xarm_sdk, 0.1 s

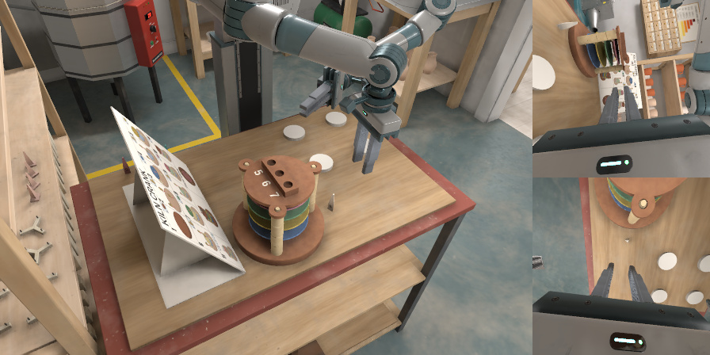R 801 -87 994, 0 -1 -100, -100 10 0, 35. L 557 -104 1005, 40 -91 -6, 2 -5 100, 14. Base. Camera 1323 -612 1640, -64 32 -70, 45 89 -1
right.set_servo_cartesian([800.5, -87.5, 993.7, -180.0, -0.5, -95.6])
right.set_gripper_position(231)
left.set_servo_cartesian([556.9, -104.4, 1004.8, 93.2, 0.1, 23.8])
left.set_gripper_position(91)
base.move(0.0, 0.0, 0.0)

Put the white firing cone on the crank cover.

right.set_servo_cartesian([791.7, -122.9, 942.6, -179.7, 0.1, -99.2])
left.set_servo_cartesian([556.9, -104.7, 1004.9, 93.3, 0.0, 23.7])
base.move(0.1, 0.0, 0.0)
